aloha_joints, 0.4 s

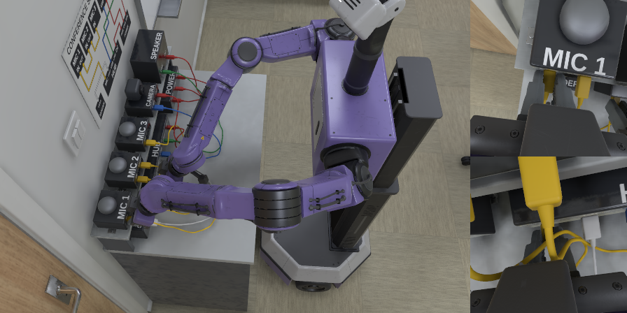R joints 96 -14 61 60 59 71 -115, 593 130 56, 51 -1 -86, -3 -100 0, 16. L joints 140 31 17 97 106 33 -151, 632 298 156, 49 -1 -87, -3 -100 0, 16. Torso joints 723. Base. Camera 308 730 1271, 4 -50 -86, -100 -6 -1
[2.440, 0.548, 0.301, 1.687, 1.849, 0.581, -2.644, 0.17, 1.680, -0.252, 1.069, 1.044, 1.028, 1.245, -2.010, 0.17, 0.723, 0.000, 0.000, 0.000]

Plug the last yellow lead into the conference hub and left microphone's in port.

[2.437, 0.551, 0.303, 1.684, 1.852, 0.586, -2.651, 0.36, 1.679, -0.254, 1.070, 1.040, 1.032, 1.247, -2.015, 0.29, 0.723, 0.000, 0.000, 0.001]
